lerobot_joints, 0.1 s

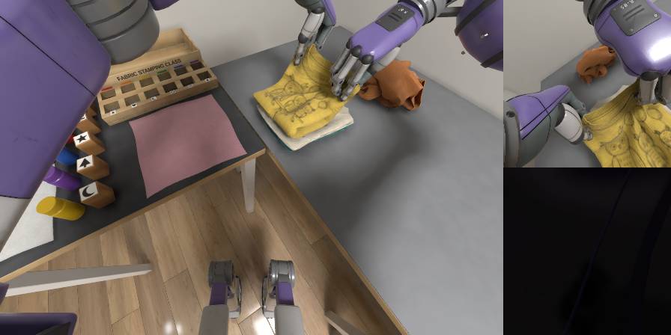R joints 110 51 -60 83 125 -99 -80, 493 -197 122, -4 17 -98, -46 87 17, 3, tips 16 33 125, 22 50 126, 4 52 126, -13 47 121. L joints 133 -3 -89 51 96 -70 -2, 611 -128 123, -12 17 -98, -54 81 21, 4, tips 8 -33 125, 22 -51 126, 10 -53 127, -12 -48 122. Torso joints 278. Base. Head 0 62. Camera 188 0 361, 47 0 -88, 0 -100 0
{"right_j1.pos": 110.2, "right_j2.pos": 50.8, "right_j3.pos": -60.0, "right_j4.pos": 83.1, "right_j5.pos": 125.2, "right_j6.pos": -99.2, "right_j7.pos": -79.6, "right_grip.pos": 3, "right_thumb_x.pos": 15.8, "right_thumb_y.pos": 33.4, "right_thumb_z.pos": 125.1, "right_index_x.pos": 21.8, "right_index_y.pos": 50.5, "right_index_z.pos": 125.7, "right_middle_x.pos": 4.4, "right_middle_y.pos": 51.8, "right_middle_z.pos": 125.8, "right_ring_x.pos": -12.7, "right_ring_y.pos": 47.3, "right_ring_z.pos": 121.0, "left_j1.pos": 132.9, "left_j2.pos": -2.9, "left_j3.pos": -88.7, "left_j4.pos": 50.9, "left_j5.pos": 96.3, "left_j6.pos": -70.2, "left_j7.pos": -2.1, "left_grip.pos": 4, "left_thumb_x.pos": 8.3, "left_thumb_y.pos": -32.9, "left_thumb_z.pos": 124.5, "left_index_x.pos": 21.6, "left_index_y.pos": -50.9, "left_index_z.pos": 125.5, "left_middle_x.pos": 9.5, "left_middle_y.pos": -53.4, "left_middle_z.pos": 127.4, "left_ring_x.pos": -12.5, "left_ring_y.pos": -48.0, "left_ring_z.pos": 122.1, "t1.pos": 278.5, "forward.pos": 0.0, "left.pos": 0.0, "turn_left.pos": 0.0, "pan.pos": 0.0, "tilt.pos": 62.0}

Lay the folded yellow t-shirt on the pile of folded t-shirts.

{"right_j1.pos": 108.0, "right_j2.pos": 52.6, "right_j3.pos": -59.5, "right_j4.pos": 84.3, "right_j5.pos": 123.4, "right_j6.pos": -96.3, "right_j7.pos": -81.3, "right_grip.pos": 0, "right_thumb_x.pos": 19.5, "right_thumb_y.pos": 70.6, "right_thumb_z.pos": 107.9, "right_index_x.pos": 18.1, "right_index_y.pos": 29.1, "right_index_z.pos": 115.6, "right_middle_x.pos": 4.9, "right_middle_y.pos": 41.3, "right_middle_z.pos": 120.3, "right_ring_x.pos": -11.5, "right_ring_y.pos": 43.6, "right_ring_z.pos": 119.4, "left_j1.pos": 131.3, "left_j2.pos": -5.3, "left_j3.pos": -88.9, "left_j4.pos": 47.0, "left_j5.pos": 95.7, "left_j6.pos": -69.7, "left_j7.pos": -4.3, "left_grip.pos": 0, "left_thumb_x.pos": 19.0, "left_thumb_y.pos": -69.7, "left_thumb_z.pos": 108.7, "left_index_x.pos": 19.3, "left_index_y.pos": -32.2, "left_index_z.pos": 116.2, "left_middle_x.pos": 5.1, "left_middle_y.pos": -39.2, "left_middle_z.pos": 119.8, "left_ring_x.pos": -13.0, "left_ring_y.pos": -47.4, "left_ring_z.pos": 121.2, "t1.pos": 278.5, "forward.pos": 0.0, "left.pos": 0.0, "turn_left.pos": 0.0, "pan.pos": 0.0, "tilt.pos": 62.0}
